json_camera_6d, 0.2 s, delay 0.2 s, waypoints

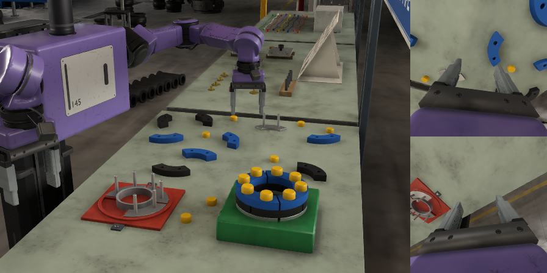R -306 91 911, 0 93 36, -62 29 -73, 76. L 129 -81 1576, 1 94 35, -100 0 3, 76. Base. Camera 595, 0 -93 -36
{"right": {"position": [-0.306, 0.091, 0.911], "rotation": [0.788, 0.221, -0.575, -0.616, 0.288, -0.733], "gripper": 0.076}, "left": {"position": [0.129, -0.081, 1.576], "rotation": [-0.027, 0.351, -0.936, -1.000, -0.004, 0.027], "gripper": 0.076}, "base": [0.000, 0.000, 0.000]}

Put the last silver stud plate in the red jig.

{"right": {"position": [-0.306, 0.091, 0.911], "rotation": [0.788, 0.216, -0.577, -0.616, 0.286, -0.734], "gripper": 0.076}, "left": {"position": [0.203, -0.103, 1.660], "rotation": [-0.105, 0.358, -0.928, -0.994, -0.033, 0.100], "gripper": 0.076}, "base": [0.001, 0.000, -0.001]}
